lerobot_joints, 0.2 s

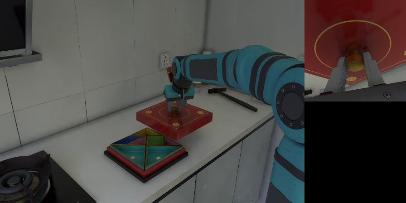R joints 8 -6 110 -1 48 1, 685 -87 140, 45 -7 -89, 15 99 -1, 29. Camera -181 382 587, 85 -36 -39, -39 -92 0
{"j1.pos": 7.7, "j2.pos": -5.9, "j3.pos": 110.5, "j4.pos": -0.9, "j5.pos": 48.2, "j6.pos": 1.1, "grip.pos": 26}

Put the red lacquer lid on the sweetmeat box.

{"j1.pos": 0.6, "j2.pos": -9.5, "j3.pos": 113.8, "j4.pos": -4.8, "j5.pos": 48.9, "j6.pos": 10.0, "grip.pos": 0}
